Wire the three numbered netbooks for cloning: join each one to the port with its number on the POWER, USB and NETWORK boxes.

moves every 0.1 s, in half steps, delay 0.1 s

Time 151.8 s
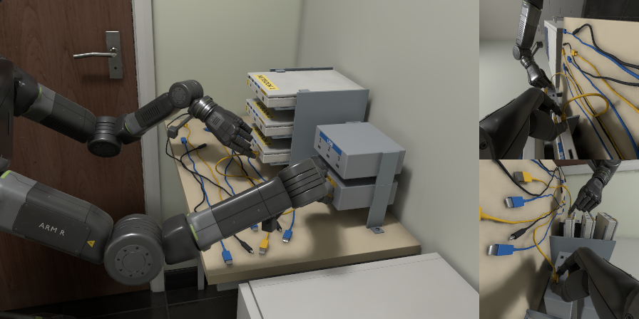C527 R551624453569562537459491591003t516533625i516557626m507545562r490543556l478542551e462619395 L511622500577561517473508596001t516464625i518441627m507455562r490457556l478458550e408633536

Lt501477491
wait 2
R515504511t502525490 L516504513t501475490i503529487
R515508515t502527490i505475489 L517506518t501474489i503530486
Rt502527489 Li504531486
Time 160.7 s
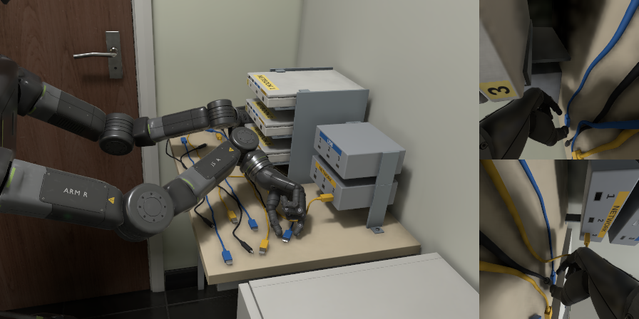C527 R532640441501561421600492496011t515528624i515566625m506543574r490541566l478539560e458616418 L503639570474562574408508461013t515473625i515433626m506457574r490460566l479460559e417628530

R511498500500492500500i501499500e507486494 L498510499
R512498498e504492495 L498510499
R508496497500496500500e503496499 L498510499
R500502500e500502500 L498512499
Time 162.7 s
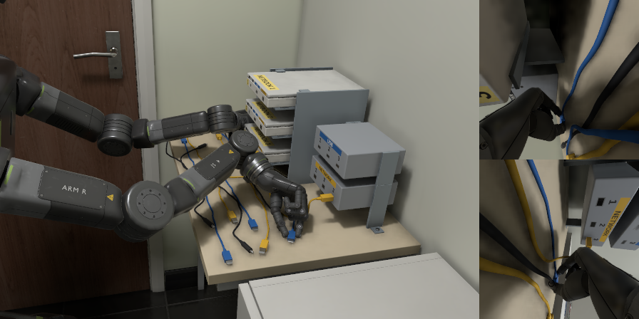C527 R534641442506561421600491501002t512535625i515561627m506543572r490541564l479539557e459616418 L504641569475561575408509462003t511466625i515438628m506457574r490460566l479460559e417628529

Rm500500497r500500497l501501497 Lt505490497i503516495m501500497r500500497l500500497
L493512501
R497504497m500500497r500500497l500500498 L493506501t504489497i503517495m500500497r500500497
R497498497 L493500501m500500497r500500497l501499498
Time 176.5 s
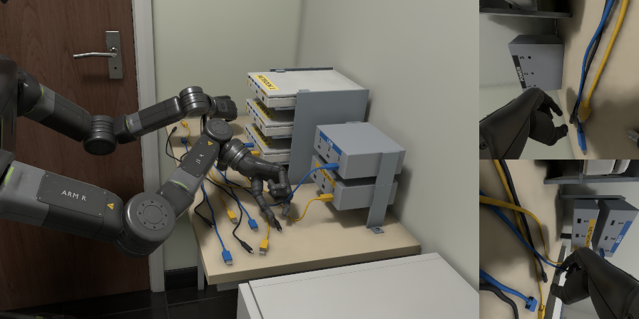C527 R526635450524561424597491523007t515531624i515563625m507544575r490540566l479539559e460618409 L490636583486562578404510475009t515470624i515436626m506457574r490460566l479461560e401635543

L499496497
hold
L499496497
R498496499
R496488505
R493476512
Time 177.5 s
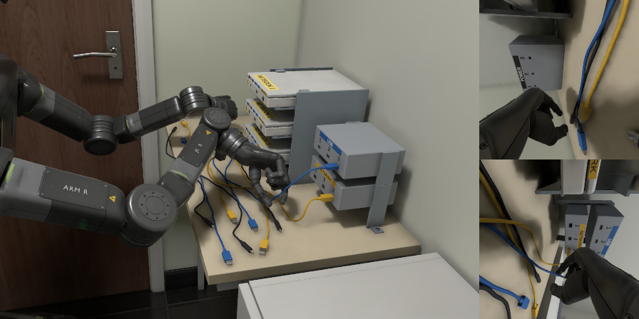C527 R524626456524561424597491523007t515531624i515563625m507544575r490540566l479539559e461612416 L490635583486562578404510475009t515470624i515436626m506457574r490460566l479461560e401635543

R453474504
R453512477502502501500e473562493
R472544456e464584483
R496558453
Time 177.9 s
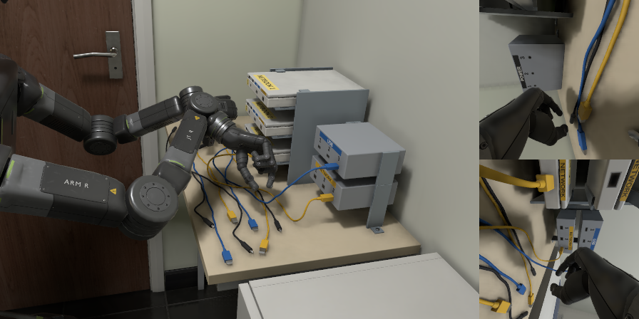C527 R515624456524562425597491523007t515531624i515563625m507544575r490540566l479539559e457620415 L490635583486562578404510475009t515470624i515436626m506457574r490460566l479461560e401635543

R525554460498502499500
R542546472
R547530485
R545516497
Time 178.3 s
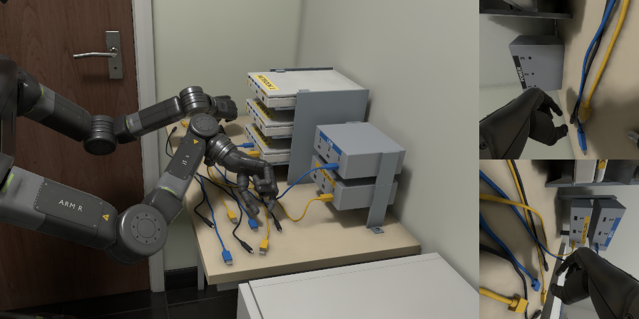C527 R520634449523561424597491522007t515531624i515563625m507544575r490540566l479539559e456624411 L490635582486562578404510475009t515470624i515436626m506457574r490460566l479461560e401635543

R531502504
R517498501
R507498499
hold
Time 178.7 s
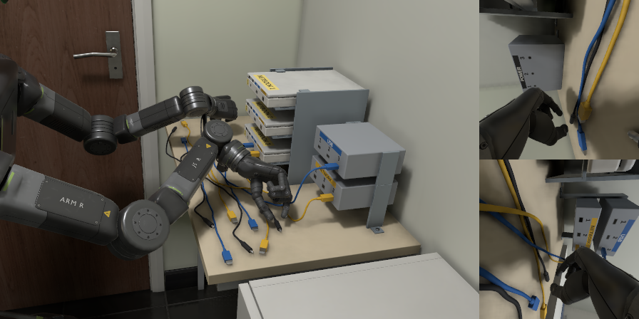C527 R526636450523561424597491522007t515531624i515563625m507544575r490540566l479539559e457622412 L490635583486562578404510475009t515470624i515436626m506457574r490460566l479461560e401635543

hold
hold
R499502497 L499502497
R499508497 L499508497
R499518497 L499518497
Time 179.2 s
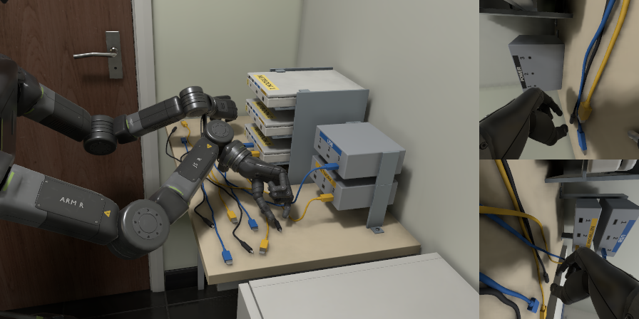C527 R526636450523561424597491522007t515531624i515563625m507544575r490540566l479539559e457623412 L490636583486562578404510475009t515470624i515436626m506457574r490460566l479461560e401635543

R498524499 L499526497
R498524499 L499528497
R498520499 L499524497
R499514497 L499514497
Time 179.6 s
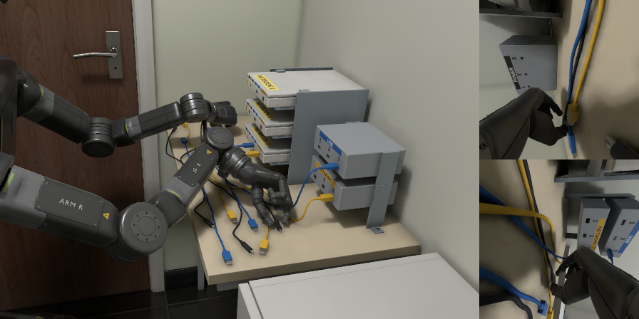C527 R526641450523561424597490522007t514531624i515563625m507544575r490540566l479539559e456624413 L490641582486561578404510475009t513470624i515436626m506457574r490460566l479461560e399637542

R500512496 L498514499t503501501
R502510494500502500500 Lt505502501
Rt504501501i500498500 Lt505499501i500504500
Rt504503501i500496500 Lt505496501i501506500
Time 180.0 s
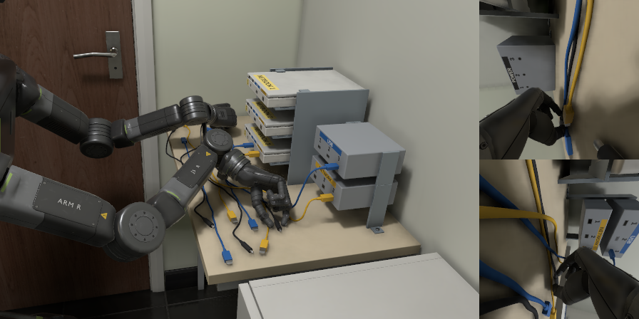C527 R526642451523561424597490521007t511532624i515563625m507544575r490540566l479539559e455624413 L490642582486561578404510475008t511469624i515436626m506457574r490460566l479461560e399637541

Rt504504501 Li501507500
R500508494t504505500i501495500 Lt504494500i501508499
Rt504507500i501494500 Lt504493500i501510499
Rt504507500i501494500 Lt504493500i501510499
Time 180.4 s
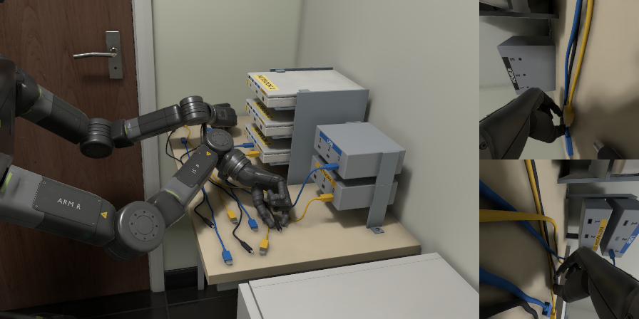C527 R526641451523561424597490521003t511534625i515560626m507544575r490540566l479539559e455624413 L490641582487561578404511475004t511466625i515438627m506457574r490460566l479461560e399637541

Ri501493500 Lt504494500i502511499
Rt503504499i501494498 Lt504493500
Rt504510497i502488496m500500498r500500498l500500499 Lt504494498i502512496r500500499
Rt504513496i502485495m500500497r500500497l500500497 Lt505491496i503515495m500500497r500500497l501500497
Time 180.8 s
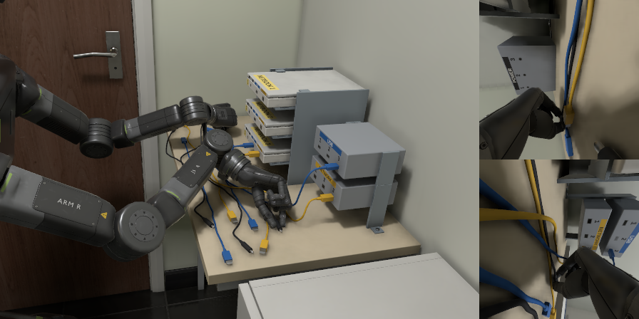C527 R526641451523561424597489521000t512537625i515559627m507544575r490540566l479539559e455624413 L490641582487561578404511475000t511462625i515441627m506457574r490460566l479461560e399637541

Rt504512497m500500497 L496510500i502514495
R498502495m500500497r500500497l501500497 L496506498t505490497i502512496m500500497r500500497
R498496495m500500497r500500497l501501497 L494500498m500500497r500500497l501500497
R498488495 L494492498
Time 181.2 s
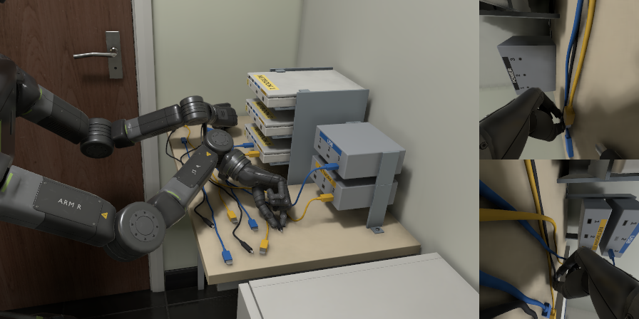C527 R527641451523561424597490521000t512538625i516558627m507544571r490540562l479539556e455624413 L491641582487561578404511475000t512464624i516444627m506456571r490460563l479461557e400637541

R498480495m500500497r500500497l500500498 L494484498i501509497m500500497r500500497
R497478497t503511497i502488497m500500497r500500497l500500498 L496480498m500500497r500500497l500499498
R499480497t502508498i501491498m500500497r499501498l500501499 L496478498t503489497i501505498m500500497
R499488497r499502500l500501500 Lt502490497i501504498m500499498r499499499
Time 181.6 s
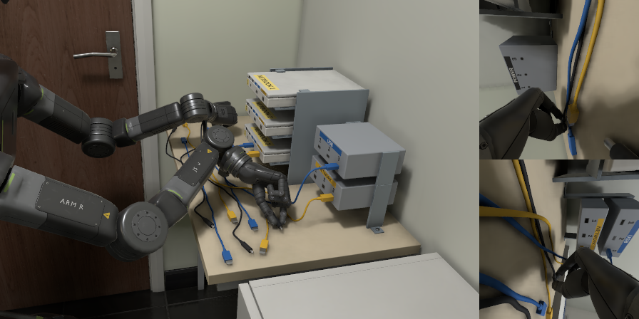C527 R526639450523561424597490521000t513537625i516557627m507544567r491540559l479540553e456623413 L490639582486562578404510475000t513466625i516446626m506456567r491460560l479461554e400636542

R499492497t502509498i502490497m500500501 L498492499m500499500r499498500l500499500
Rr500501501l500500501 Lm500500501l500499501
Lr500499501l500500501
hold
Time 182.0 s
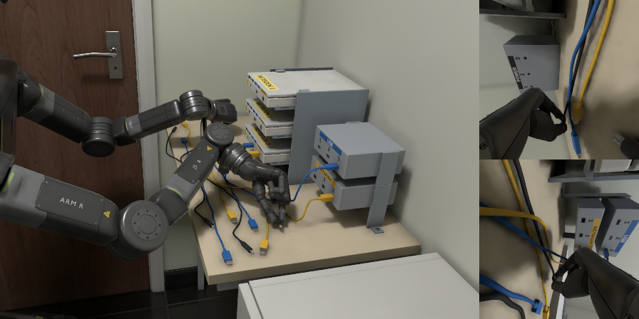C527 R527637450523561424597490521000t514536626i516556627m507544567r490542560l479541554e456623413 L490638582486562578404510475000t513466625i517446626m506456567r490458559l479459554e400636542

L499496497
hold
hold
hold
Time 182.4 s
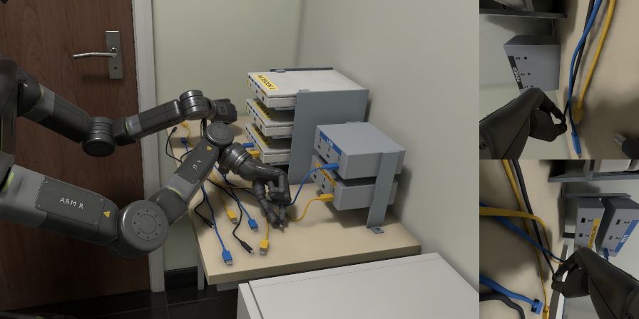C527 R527637450523561424597490521000t514536626i517556627m507544568r490542560l478541554e456623413 L490638582486562578404510475000t513466625i517446626m506456567r490458560l479460554e400636542

hold
hold
hold
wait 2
R494486498500498500500 L499488497
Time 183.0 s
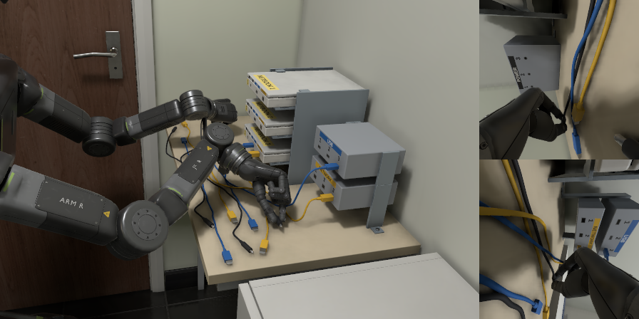C527 R527637450523561424597490521000t514536626i517556627m507544568r490542560l478541554e456623413 L490638582486562578404510475000t513466625i517446626m506456567r490458560l479460554e400636542

R484472498500496500500 L500476494502502501500
R451460497500488500500 L505466487502514505500
R418460499500478500500e498522458 L508466480505526509500
R392470505500468500500t502511497i501490497e492530451 L509470478508536512500
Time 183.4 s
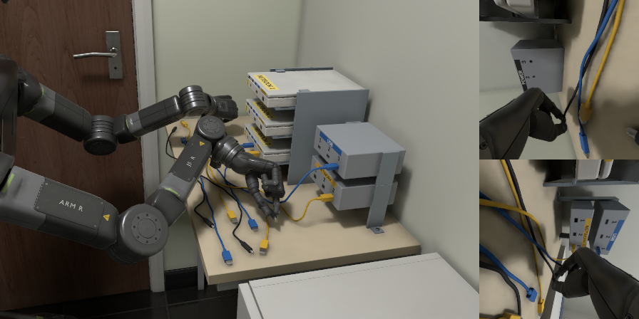C527 R518631450529561426595490529000t514536626i516556627m507544568r490542560l478541554e456625408 L491633580491560580402507484000t513466625i517446626m506456567r490458560l479460554e401635544

R384478515499460502500t502512497i501489497 L509476473507540514500
R386482531499456502500t502513496i501488496m500500499r500500499 L511480474507542514500
R394480543499454502500t502514496i502486496m500501498r500501498l500500499 L511482474507542514500
R404480556499454502500t502515495i502485495m500500497l500501498 L509484478507542514500
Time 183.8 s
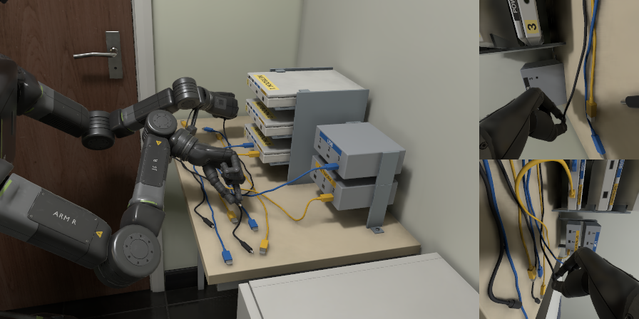C527 R497627457549561438582490556000t514537626i516556627m507544567r490542559l478541554e453631402 L494629576509555583401497512000t513466625i517446626m506456567r490458560l479460554e397633549

R414480562499452502500i503484495m500500497r500501498 L509484478507540514500t501489497m500500501
R422482570499450502500t502514496i502486496m500501497r500501498l500501498 L508484480507542514500
R434482572501450503500t502513496i502487496m500501499e497498523 L510484480507542514500
R445484577501452503500t502512497i501489497l501500500 L508486480507542514500t502488497i501506498m500500499
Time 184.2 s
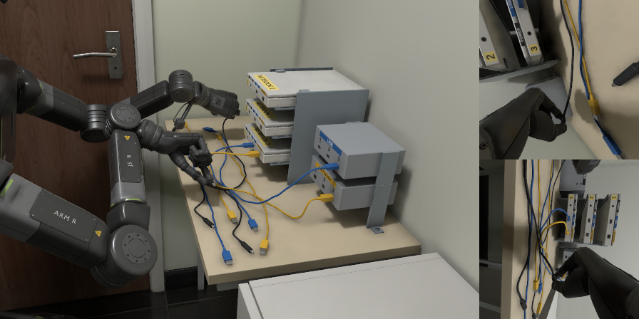C527 R482624471566561457559491580000t513536626i516555626m507545563r490543557l478542551e452632406 L497626572527552581409486539000t513466625i517446626m506456568r490458560l479460554e395629554

R451486582502452501500t503512497i502491498m500499502r500499501l501499501 L510486480507540514500t502486497r500500499l500499499
R458488587500450500500t502511497i501492498m500499502r500499502l501499502 L510486480507540514500t502488497m500500498
R464490589500450500500t503512497m500499503 L511484483505542513500t502487496r500499498
R473490593501450503500t503513496i501491497 L511486483507542514500t502486496i501507498m500499498l500500499
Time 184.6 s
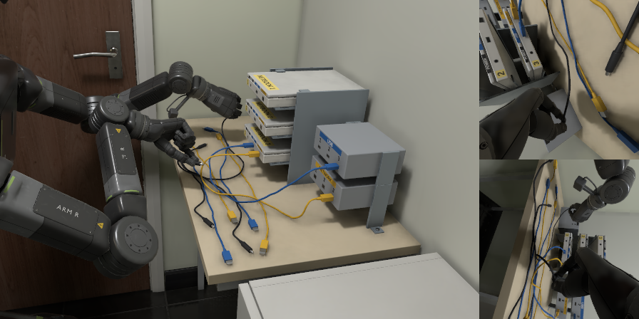C527 R474621490577561482529492595000t513536626i516555627m507544566r490542558l479541553e451631412 L500624568544552573426476562000t513466625i517446626m506456566r490458559l478459553e394624559

R480492596501452503500t503514496i502489497m500501500 L514486482507542514500t502487496i501506498
R500492600502454501500t503515495i502487496r499500499l500500499e511474520 L516486481507540514500t502488497
R523494598502454501500i502485495m500501498l500501499 L518484482507540514500t502490497i500505498m500500501
R557498582502458501500t503515495i503484495m500500498r500501498l500501498 L521484485507540514500t502489497l501500501
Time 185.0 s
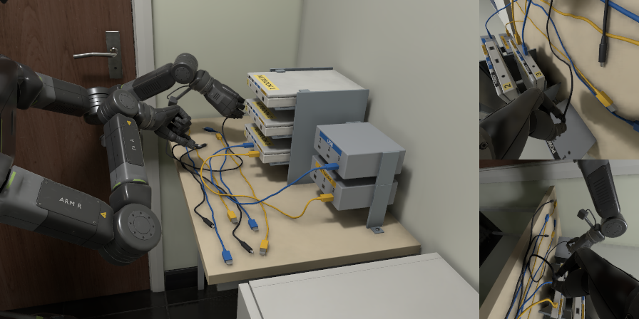C527 R473620511578562507497492600000t514537625i516556627m507545565r490542558l479541552e453626416 L504621564558553561448466579000t513466625i517446626m506455565r490458558l478459553e397617561

R585502563502462501500t503516495i503485495m500500498 L525488486507540514500r500501501
R599504543502474501500m500500498 L529492492505536513500t502490497m500501501
R599504532504484502500i501486495 L533494498504532510500m500501501r500501501
R582504523 L536496506504520506500l500501501
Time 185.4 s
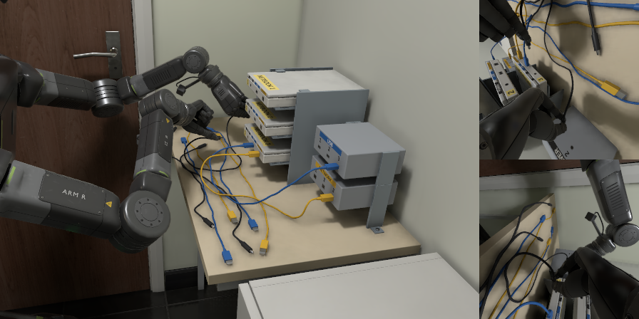C527 R490622522575563522478492597000t513535626i517553626m507545563r490543556l478542551e458619416 L510620563567557548473459587000t513466625i516446626m506456566r490459559l479459554e404611559

R563502515i501489496 L536498508
R540500508 L526498504
R523498503t505515496i501493498 L514496502500500500500
R509498499t504512497i500495499m500500502r500500501l500500501 L504496500
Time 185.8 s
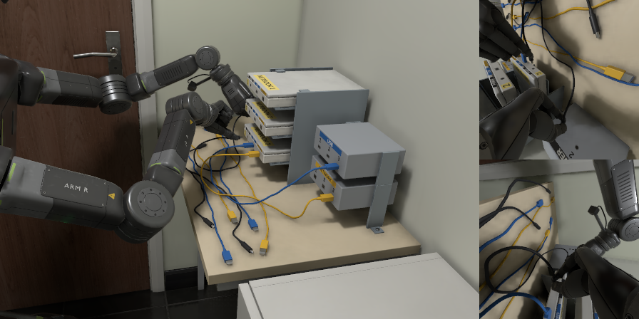C527 R500622525574563523477491597000t513535626i517553626m507545563r490543556l478542551e459616418 L516621564568557545477458588000t513467625i516446626m506456567r490459559l478460554e409608557

Rm500499503r500499502l500499502 L502496501
Rt504512497m500499503
Ri501492498m500499503r500499502l501499502
hold
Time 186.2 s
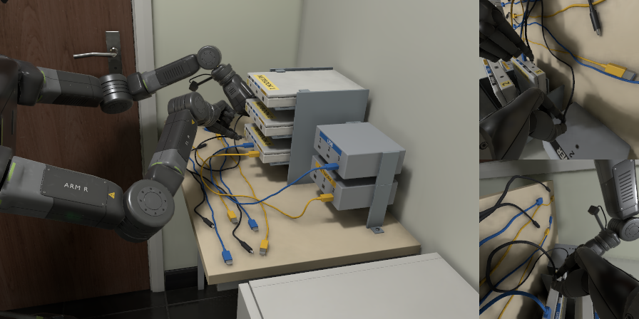C527 R500622525574563523477491597000t515537626i516557627m507544566r490542559l478541553e459616418 L517621564568557545477458588000t513467625i516446626m506456567r490459559l478460554e410607556

hold
hold
R503498499500496494500t502511497i502490497 L499496497502498496500t502488497m500500501
R504500500502492490500 L501496498502496494500
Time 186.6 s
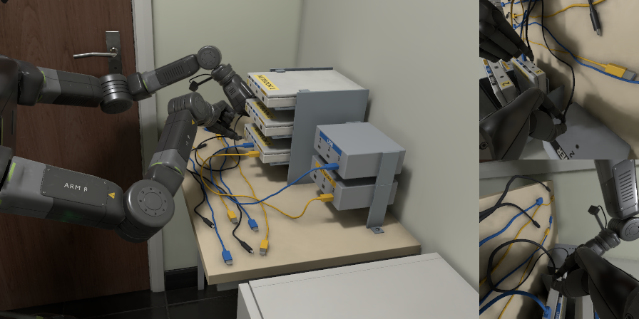C527 R500622525575562524476491597000t515537626i516556627m507544567r490542559l479540554e459616418 L517620564569556546476458588000t513467625i516446626m506456567r490459559l478460554e409608556

R504500500502494490500t501511497 L501496498502496494500
R503498499502496494500i501489497m500500499 L501496498502496496500
R503496499502498496500 L501496498
R503498499 L503496499501500498500
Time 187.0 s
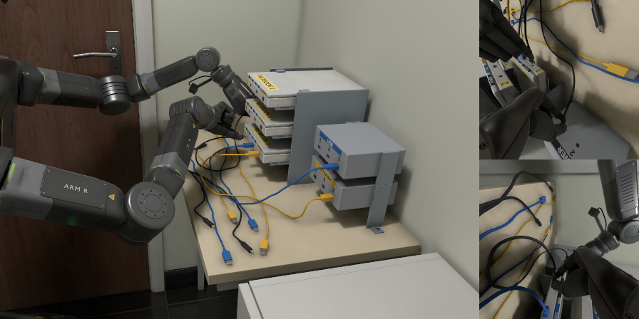C527 R502623526577558527473492596000t514537626i516556627m507544567r490542559l479540554e459616417 L517620565569554548473458586000t513466625i516446626m506456568r490459559l478460554e409609557

R504498500 L505496498
hold
R503496499 L503496499
R503496499 L503498499
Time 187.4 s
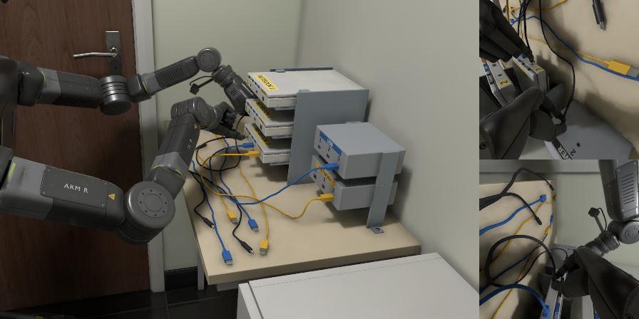C527 R502623526577558527473492596000t514537626i516556627m507544566r490542559l479540554e459616417 L518620565569554548473458586000t513466625i516446626m506456568r490459559l478460554e409608556

R504496500 L503498499t502488497m500500499l500499499
R503498497
Rt502512496 L503496499
Rt502514496i502488497m500501499r499500499l500500499
